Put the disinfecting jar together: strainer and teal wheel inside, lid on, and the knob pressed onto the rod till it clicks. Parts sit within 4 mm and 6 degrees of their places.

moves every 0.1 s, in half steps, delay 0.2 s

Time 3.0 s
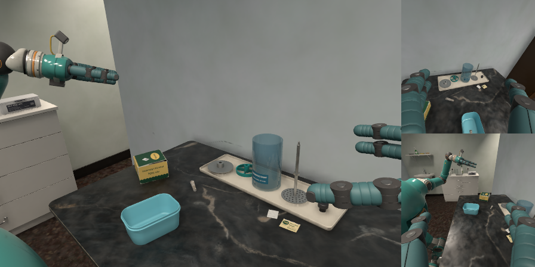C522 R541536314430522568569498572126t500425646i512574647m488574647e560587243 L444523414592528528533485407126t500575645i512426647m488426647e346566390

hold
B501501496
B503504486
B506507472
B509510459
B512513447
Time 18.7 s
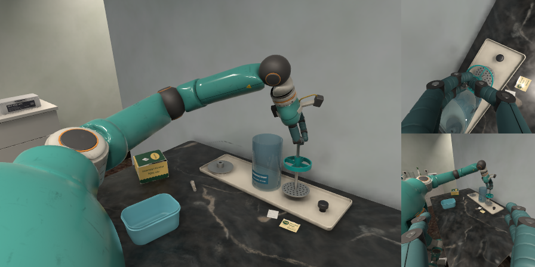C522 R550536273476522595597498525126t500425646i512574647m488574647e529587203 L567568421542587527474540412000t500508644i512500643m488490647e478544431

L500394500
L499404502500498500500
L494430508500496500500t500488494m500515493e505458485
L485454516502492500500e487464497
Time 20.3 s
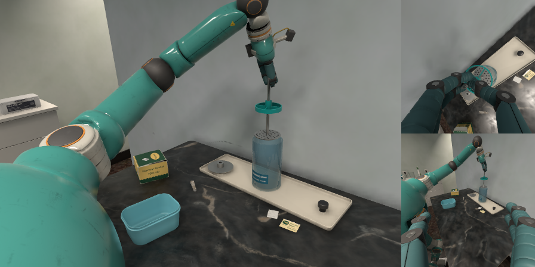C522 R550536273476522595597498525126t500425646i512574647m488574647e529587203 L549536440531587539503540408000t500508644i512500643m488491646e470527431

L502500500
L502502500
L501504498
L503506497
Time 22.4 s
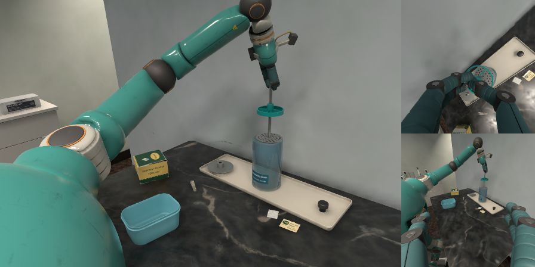C522 R550536273476522595597498525126t500425646i512574647m488574647e529587203 L551538439531587539503540408000t500508645i512500643m488491647e471528431

L497498505
L497500503
L496500501
hold
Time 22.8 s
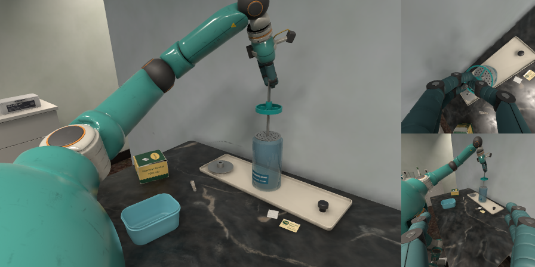C522 R550536273476522595597498525126t500425646i512574647m488574647e529587203 L549537440531587539503540408000t500508645i512500643m488491647e470527431

hold
hold
hold
Li500505498m500517492
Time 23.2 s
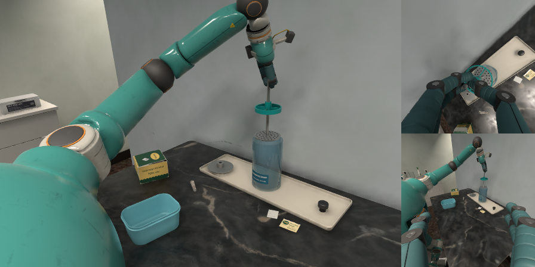C522 R550536273476522595597498525126t500425646i512574647m488574647e529587203 L549537440531587539503540408000t500508645i512500643m488491647e470527431

hold
hold
hold
L502502500
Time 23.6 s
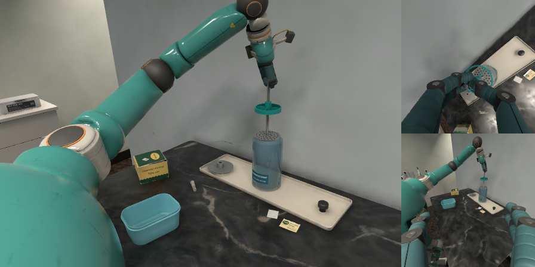C522 R550536273476522595597498525126t500425646i512574647m488574647e529587203 L549537440531587539503540408000t500508645i512500644m488491646e470527431

hold
L502504500
L501504498
L501504498
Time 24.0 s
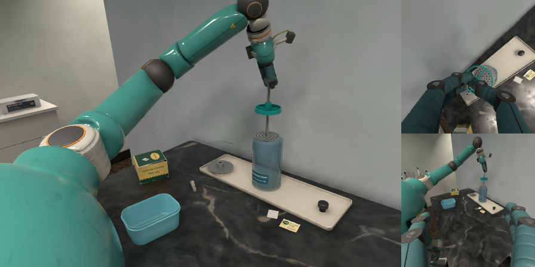C522 R550536273476522595597498525126t500425646i512574647m488574647e529587203 L550538440531587539503540408000t500508645i512501644m488491646e470528432

L502504500
L502508500
L501512498
L501512498
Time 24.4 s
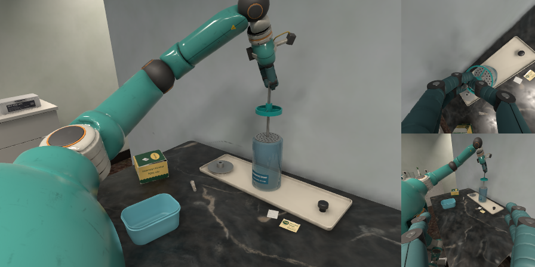C522 R550536273476522595597498525126t500425646i512574647m488574647e529587203 L550539440531587539503540408000t500508645i512501644m488491646e470528432

L500508500
hold
hold
L500498500
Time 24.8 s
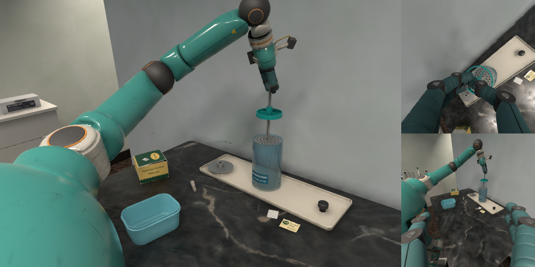C522 R550536273476522595597498525126t500425646i512574647m488574647e529587203 L550541440531587539503540408000t500508645i512501644m488491646e470529432

L500502500
L500520500
L500542500
L500568500
L500588498
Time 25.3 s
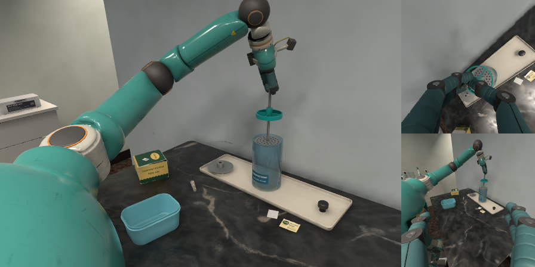C522 R550536273476522595597498525126t500425646i512574647m488574647e529587203 L550546440531587539503540408000t500508645i512501644m488491646e468531433

L498598499
L498596499
L498588500
L498574500
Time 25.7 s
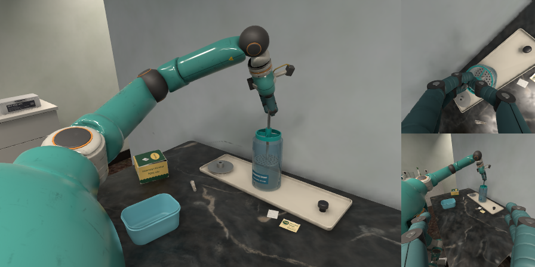C522 R550536273476522595597498525126t500425646i512574647m488574647e529587203 L550563440531587539503540408000t500508645i512501644m488491646e463537436

L498548500
L500524500
L500508500
hold
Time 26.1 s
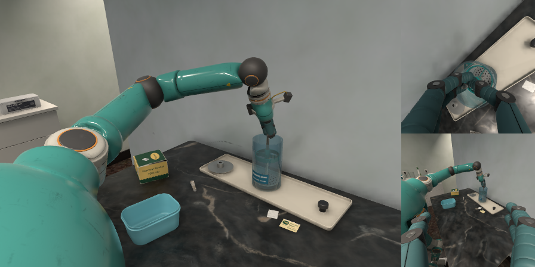C522 R550536273476522595597498525126t500425646i512574647m488574647e529587203 L550578440531587539503540408000t500508645i512501644m488491646e461540438

hold
Lt500491496i500504498m500513494
L500498500t500497499i500501499m500505498
Lt500501500i500499500m500499500
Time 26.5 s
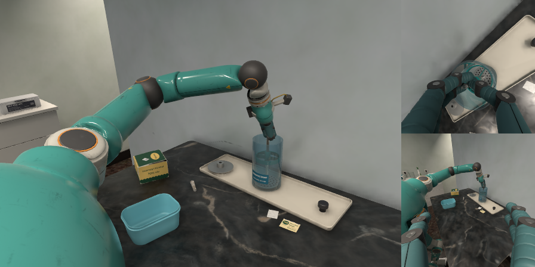C522 R550536273476522595597498525126t500425646i512574647m488574647e529587203 L550578440531587539503540408000t500508645i512501644m488491647e461540438

L500496500t500502500i500498500m500498500
L500482500498498499500t500503500i500497500m500497500
L500464500493492496500t500504499i500495500m500496499
L497442503488486494500t500512500i500483502m500488500
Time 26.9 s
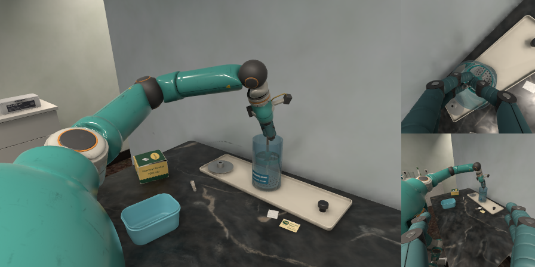C522 R550536273476522595597498525126t500425646i512574647m488574647e529587203 L550575440531587538505538408001t500511645i512498644m488488647e461539438

L490432511484480493500t500518501i500476503m500483500e499478496
L469468528482478492500i500479502m500487500e464478504
L447514545481478490500i500487501
L435540554481478490500t500503500
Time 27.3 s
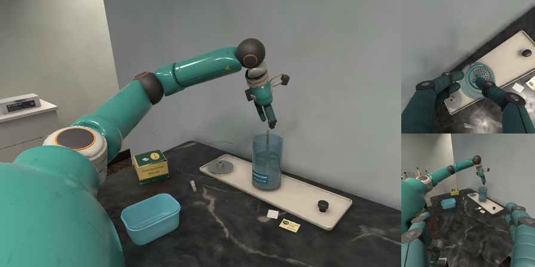C522 R551536273476522595597498525126t500425646i512574647m488574647e529587203 L546566444531590532520526406036t500528646i512476646m488473647e459535437

L431548555482478492500i500497500
L432554553482478492500
L434556552484480491500
L438560551484480491500
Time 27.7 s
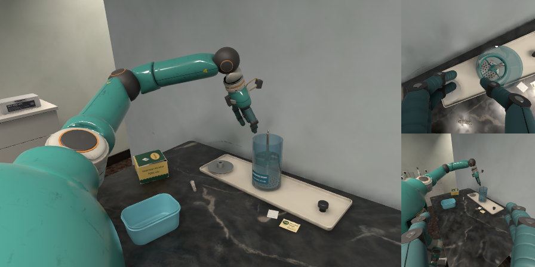C522 R550536273476522595597498525126t500425646i512574647m488574647e529587203 L533576454532591525535513407040t500530646i512472646m488472647e440533439

L441566548484480493500
L448574543489486496500
L453578538
L458580532
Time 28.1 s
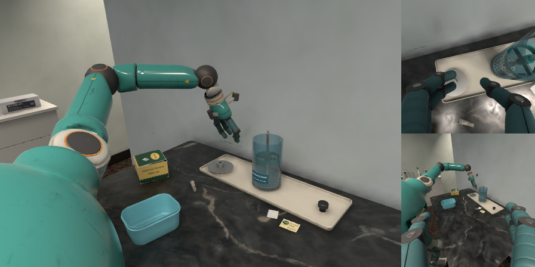C522 R550536273476522595597498525126t500425646i512574647m488574647e529587203 L520591465534592519548501412041t500530646i512472646m488472647e428529437

L463578527
L475562518
L486542511
L495520505
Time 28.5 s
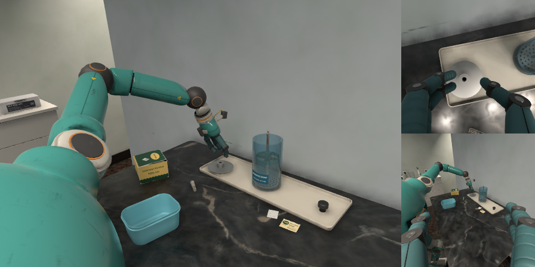C522 R550536273476522595597498525126t500425646i512574647m488574647e529587203 L513608471534592519548500412041t500530646i512472646m488472647e426528437

L498506500
hold
hold
L502510501494500508500t500495500i500504500m500504500
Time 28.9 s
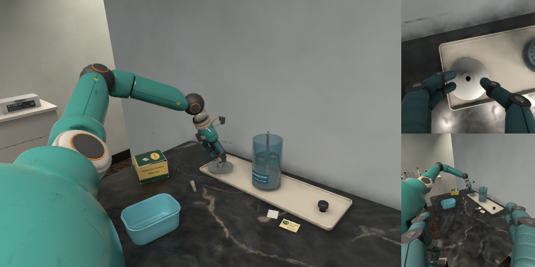C522 R550536273476522595597498525126t500425646i512574647m488574647e529587203 L512609471534592519548500412041t500530646i512472646m488472647e427529437

L505522503489500515500t500494500m500505500
L507526503488500517500t500494500i500504500m500505500
L506524501489500515500t500494500i500504500m500505500
L504518499494500510500t500494500i500504500m500505500
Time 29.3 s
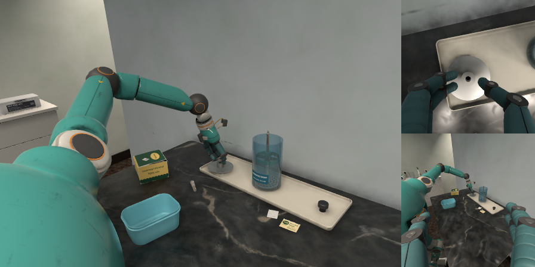C522 R550536273476522595597498525126t500425646i512574647m488574647e529587203 L513614471524596512548499412030t500524646i512475646m488476646e432533439

L502512500t500494500i500504500m500505500
Lt500494499i500504500m500505500
Lt500499499i500504500m500502500
Li500504500m500499500
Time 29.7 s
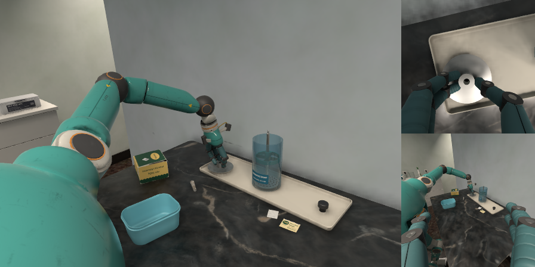C522 R550536273476522595597498525126t500425646i512574647m488574647e529587203 L513616471521597510548499412021t500518646i512480646m488480647e435535440

Lt500494498i500502499m500504499
Lt500488496i500505498m500507498
hold
Lt500490497i500506498m500508498
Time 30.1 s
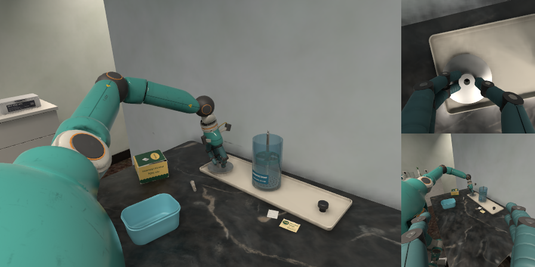C522 R550536273476522595597498525126t500425646i512574647m488574647e529587203 L513616471521597510548499412020t500518645i512480646m488481647e435535440

Lt500491497
L500498500
L502484500
L505462497t500490496i500507498m500508497
L512436489m500509497
L520418481
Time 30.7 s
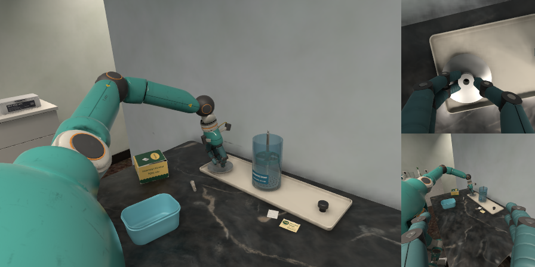C522 R550536273476522595597498525126t500425646i512574647m488574647e529587203 L514612471521597510548499412019t500517645i512480646m488481647e434534439

L525408476t500489496i500508498m500510497
L525406476t500487495i500509497
L530410470
L537414465t500488495m500511496
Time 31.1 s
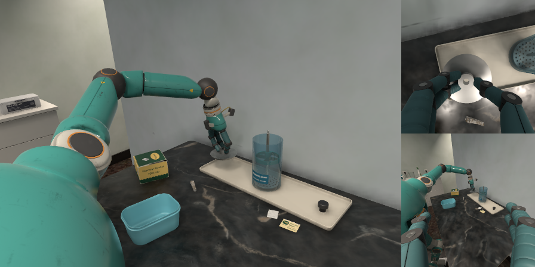C522 R550536273476522595597498525126t500425646i512574647m488574647e529587203 L518593466521597510548499412019t500517645i512481646m488481647e434532439

L544420459
L547426454e549502501
L550434451
L552440451502500500500
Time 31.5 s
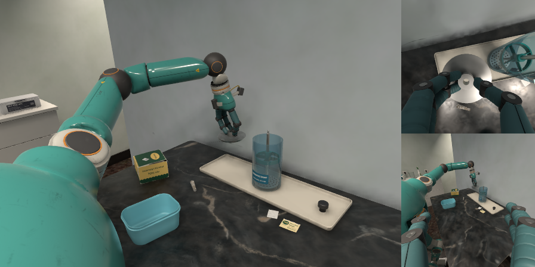C522 R550536273476522595597498525126t500425646i512574647m488574647e529587203 L527575457521597510548499412018t500517645i512481646m488481647e442533439

L540458460
L527472473
L512486489
L503496497
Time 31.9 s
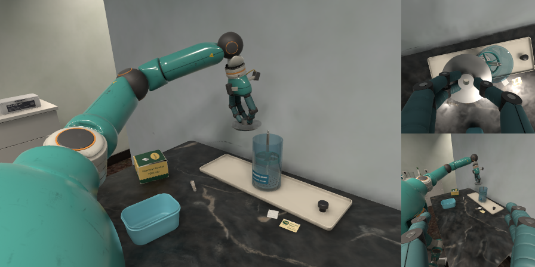C522 R550536273476522595597498525126t500425646i512574647m488574647e529587203 L535566449521597511548500412018t500517645i512481646m488481646e453534438

hold
hold
hold
L512500491
L527502482500500502500
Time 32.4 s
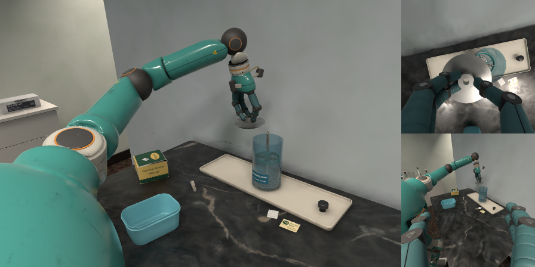C522 R550536273476522595597498525126t500425646i512574647m488574647e529587203 L536565448521597511548500412018t500517645i512481646m488481646e453534438

L543504472
L552504465501500504500
L546504469
L535508475
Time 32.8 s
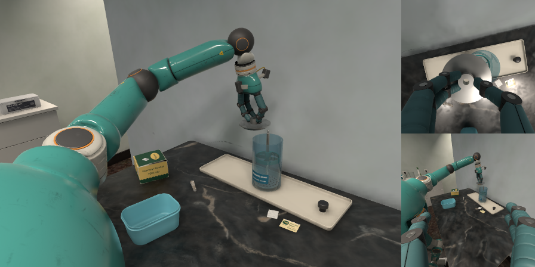C522 R550536273476522595597498525126t500425646i512574647m488574647e529587203 L543565444520597511548500412018t500517645i512481646m488481646e463535436

L520512487500500500500
L507516496
L500518500
L498516500
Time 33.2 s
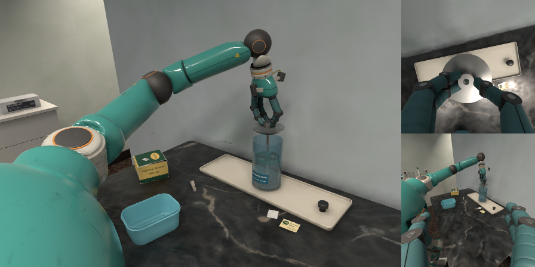C522 R550536273476522595597498525126t500425646i512574647m488574647e529587203 L549567439519598511548501412018t500517645i512481646m488481646e468536435

L498510500
hold
hold
hold
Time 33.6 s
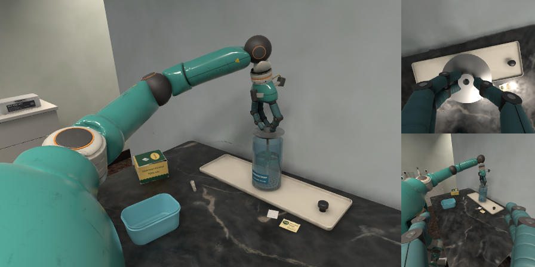C522 R550536273476522595597498525126t500425646i512574647m488574647e529587203 L549570440519598511548501412018t500517645i512481646m488481646e467537435

L500500500
L502502500500500502500
L502506500
L500508500
L498510500
L498510500
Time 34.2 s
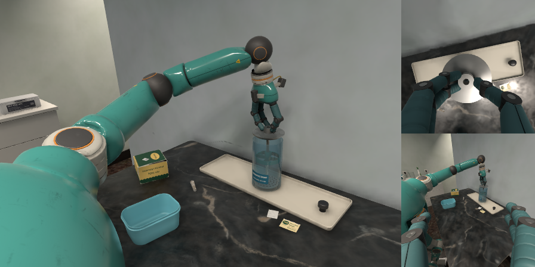C522 R550536273476522595597498525126t500425646i512574647m488574647e529587203 L549571440518598512548502412018t500517645i512481646m488481646e467538435

L498510500
L498510500
L500508500
L500508500
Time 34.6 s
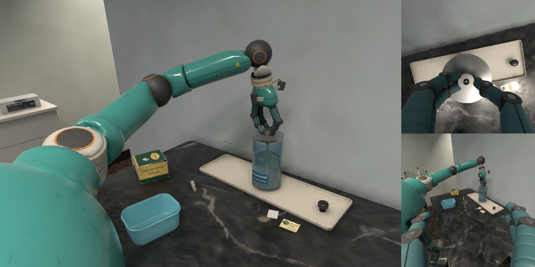C522 R550536273476522595597498525126t500425646i512574647m488574647e529587203 L549574440518598512548502412018t500517645i512481646m488481646e467538436

L500508498
L500508498
L500508500
hold
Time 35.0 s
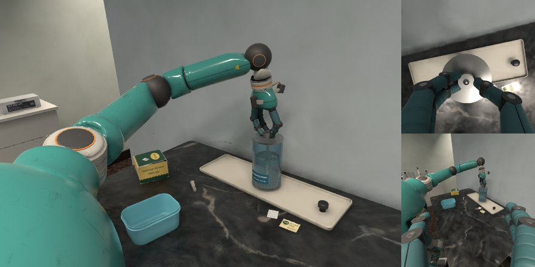C522 R550536273476522595597498525126t500425646i512574647m488574647e529587203 L549576440518598512548502412018t500517645i512481646m488481646e466539436

hold
Lt500489496
Lt500495499i500504499m500505499
L500500500t500501500i500499500m500499500
Lt500501500i500498500m500498500
L500496500t500503500i500497500m500497500
L501482498500500498500t500503500i500496500m500496500
L506462492t500510500i500492500m500492500
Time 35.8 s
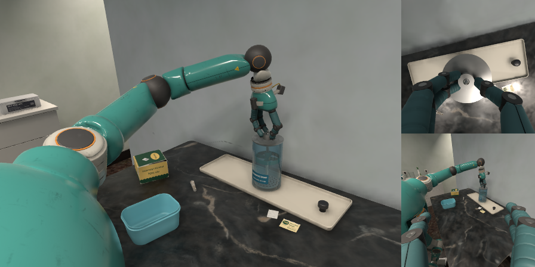C522 R550536273476522595597498525126t500425646i512574647m488574647e529587203 L549576440518598512548502412022t500518646i512479646m488479647e466539436

L521442477503502495500t500510500i500494500
L536440459504504493500
L547484444504506493500
L553536436503506493500
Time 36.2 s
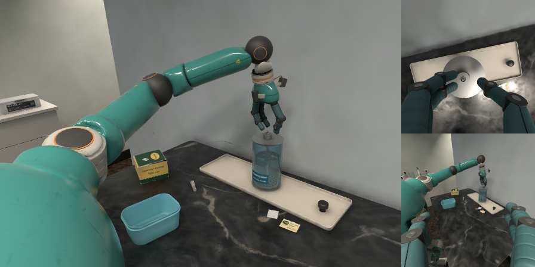C522 R550536273476522595597498525126t500425646i512574647m488574647e529587203 L552567436521597512547501412039t500528646i512472647m488472647e471536434

L553566438503504493500e532522488
L552572441502504491500e528522489
L548576442502504491500
L546580442503504493500
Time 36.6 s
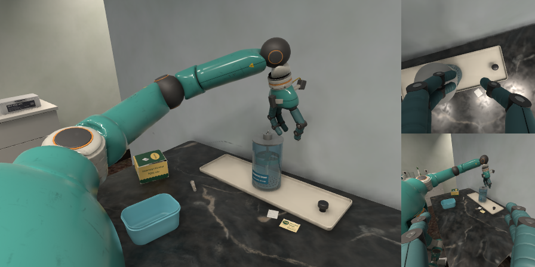C522 R550536273476522595597498525126t500425646i512574647m488574647e529587203 L565576421528595514544501410041t500530646i512471647m488471647e478540431

L543582447504504493500
L540586452504504491500
L535588457502504491500
L528588463503504493500
